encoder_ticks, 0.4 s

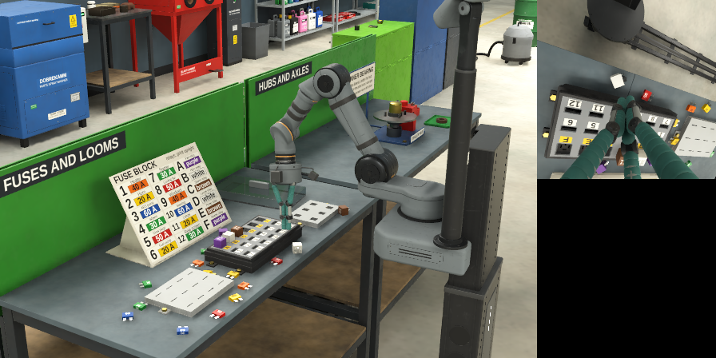R joints 6 -5 25 123 5 49 -87, 482 36 910, -13 21 -97, -84 50 22, 2. Torso joints 751. Base. Camera -466 2002 1875, 43 -83 -35, -89 -46 0
2117,1997,2328,3447,2103,2603,1059,2,751,0,0,2048

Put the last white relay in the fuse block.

2064,1942,2290,3614,2006,2333,1035,0,751,0,0,2048
